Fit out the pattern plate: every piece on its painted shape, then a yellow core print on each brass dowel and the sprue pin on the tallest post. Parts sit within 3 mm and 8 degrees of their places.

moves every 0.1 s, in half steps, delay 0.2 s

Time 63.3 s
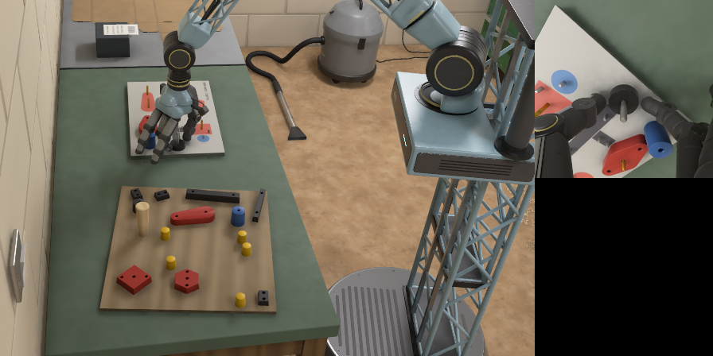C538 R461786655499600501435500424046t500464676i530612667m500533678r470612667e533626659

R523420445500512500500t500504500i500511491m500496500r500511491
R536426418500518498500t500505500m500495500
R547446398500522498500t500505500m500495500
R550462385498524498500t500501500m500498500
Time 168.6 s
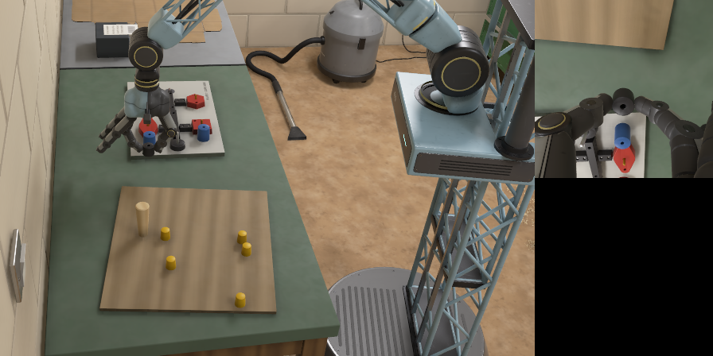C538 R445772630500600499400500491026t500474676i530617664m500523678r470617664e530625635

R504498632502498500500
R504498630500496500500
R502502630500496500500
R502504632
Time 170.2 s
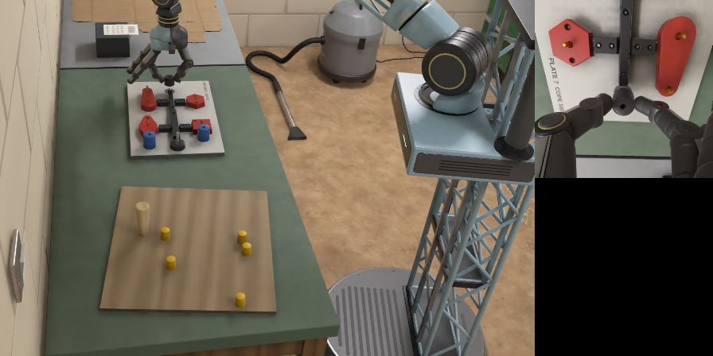C538 R448779729501600500401501483026t500474676i530617664m500523678r470617664e535645689

R500500500
hold
hold
hold
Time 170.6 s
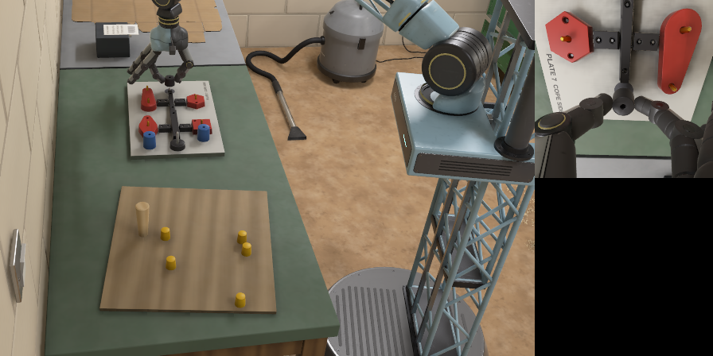C538 R448780730501600500401501483026t500474676i530617664m500523678r470617664e535646690

R500504498
R500508498502500500500
R500512500
R500510500
R500510500
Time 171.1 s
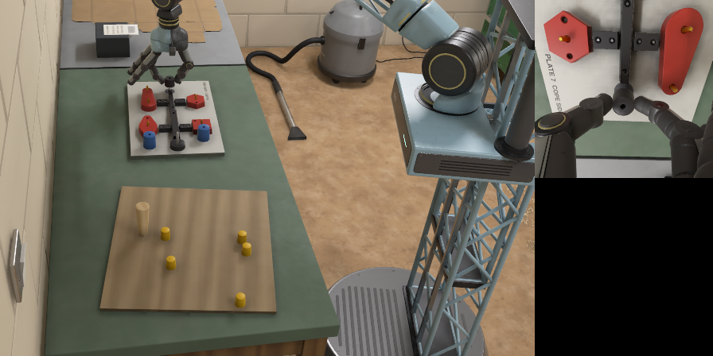C538 R448781729501600501401501483026t500474676i530617664m500523678r470617664e534647690

R500508500
R500510500
R500510500
R502510500
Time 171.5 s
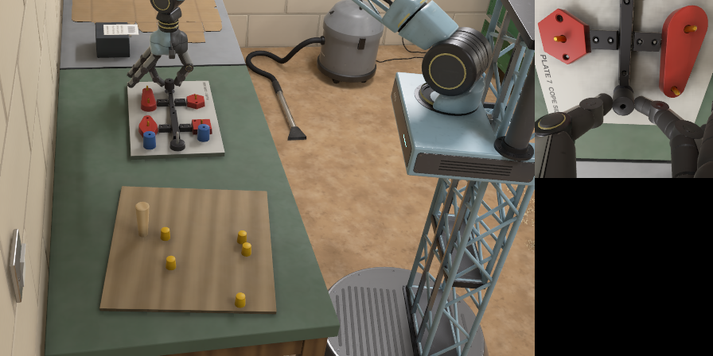C538 R447783729501600501401501483026t500474676i530617664m500523678r470617664e534648690

R500510500
R500508500
R500506500
R500502500
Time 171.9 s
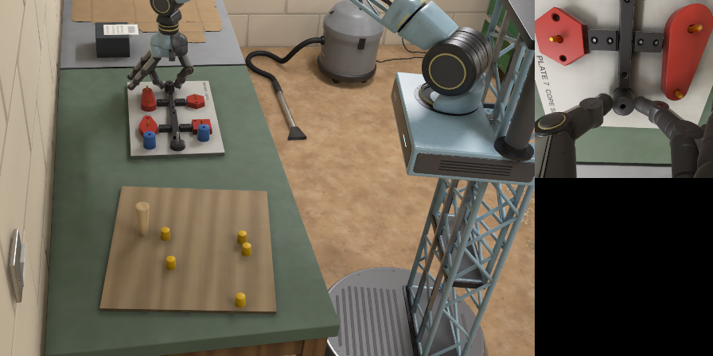C538 R448785729501600501401501483026t500474676i530617664m500523678r470617664e533649690

hold
hold
Rt500502499m500497499
Rt500501500m500500501
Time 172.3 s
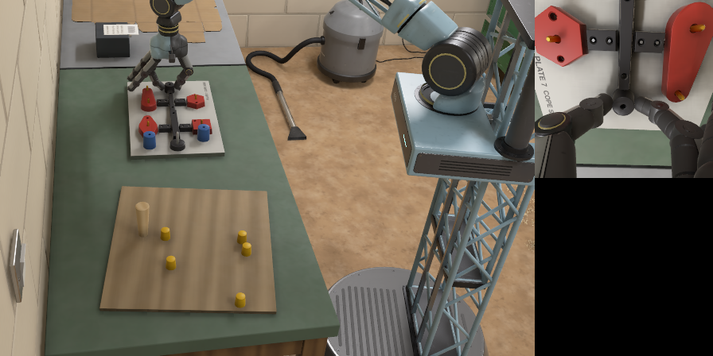C538 R447786729501600501401501483026t500474676i530617664m500523678r470617664e533650690

Rt500499500m500501500
Rt500499500
Rt500498500m500501499
Rm500501500
Rt500496500m500504500
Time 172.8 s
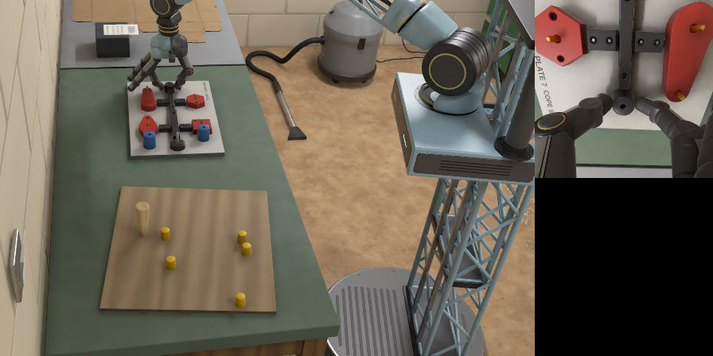C538 R447786729501600501401501483028t500473676i530617664m500524679r470617664e533650690

Rt500497500i500502499r500502499
Rt500498500i500505496r500505496
Ri500506495r500506495
R502492498i500505495
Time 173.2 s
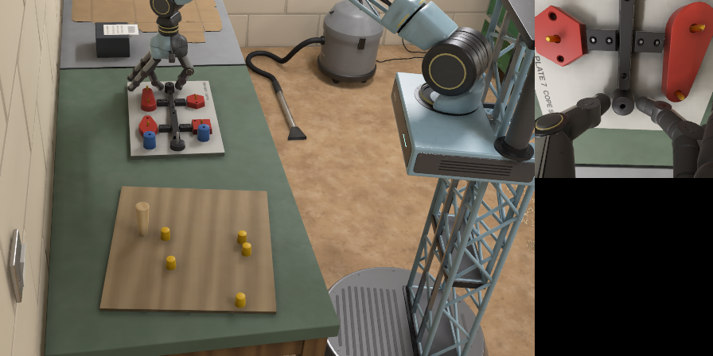C538 R447786729501600501401501483034t500470676i530617663m500527678r470617664e533650690

R502480496i500504497r500504496
R509464480i500503497
R520452449500498500500r500502498
R530450416t500502499m500497499
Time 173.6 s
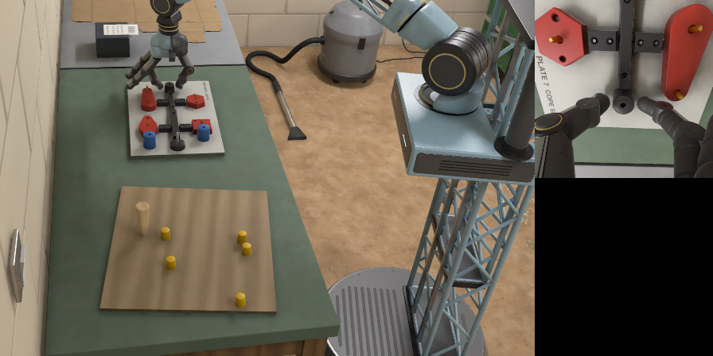C538 R448784729501600501401501483036t500469676i530621660m500528678r470622659e534648690

R539458392t500505499i500497502m500493498r500502498
R544470378t500502500i500501500m500498500r500504497
R548478374t500504499i500498502m500495499r500502498e523428445
R548482372498498498500t500499500i500502498m500503501r500504496e521436445
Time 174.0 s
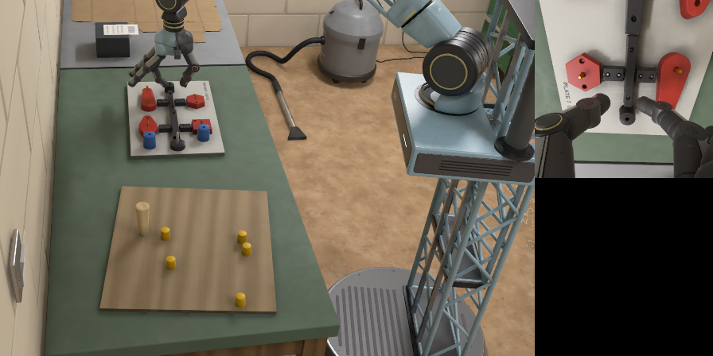C538 R453775714500600502402500482032t500471676i530624658m500525677r470621660e538633681

R548488374i500501499
R548492372
R548494372
R548494372498498500500
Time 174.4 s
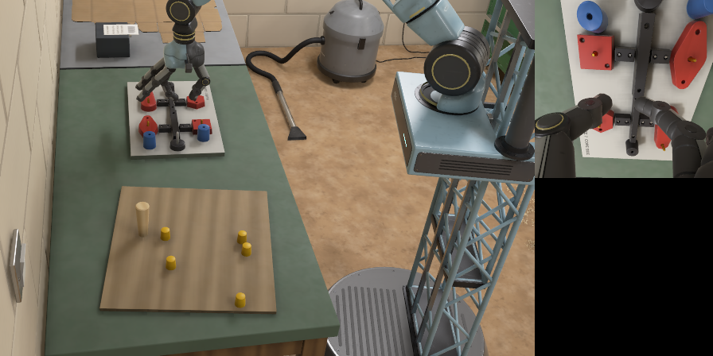C538 R463771687500600501402500482030t500472675i530624658m500525678r470624657e542619668

R548498374
R548500374
R546500372500498498500
R546502372
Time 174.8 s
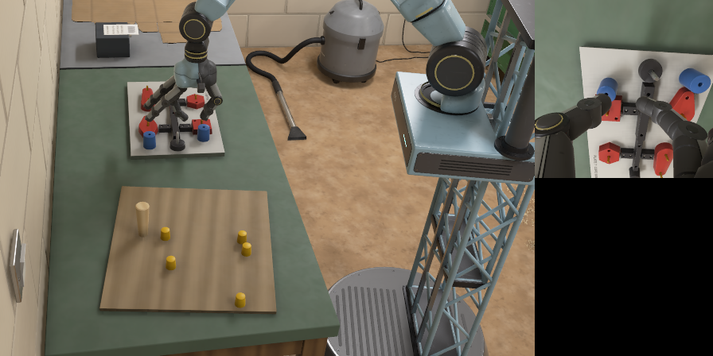C538 R473770660500600501402500481032t500471675i530624657m500527678r470625657e545610654

R548504374
R548506374498498498500
R548506374
R548506372
